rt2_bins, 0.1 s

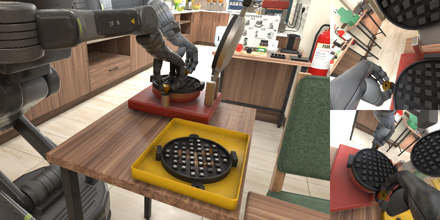R 518 72 866, -1 0 -100, 53 85 0, 18, tips 15 31 124, 22 64 126, 4 63 125, -12 58 122, -28 60 109. L 519 280 865, 0 0 -100, -75 -66 0, 19, tips 16 -30 124, 21 -64 125, 4 -63 124, -13 -60 121, -28 -62 109. Base. Camera 784 -611 1116, -33 85 -42, 92 38 5

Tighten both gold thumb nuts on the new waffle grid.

0 129 128 128 128 128 93 246 128 126 129 128 129 129 128 129 128 128 128 128 128 128 128 128 128 128 128 128 92 245 128 126 127 128 129 128 128 128 128 128 128 128 128 128 128 128 128 128
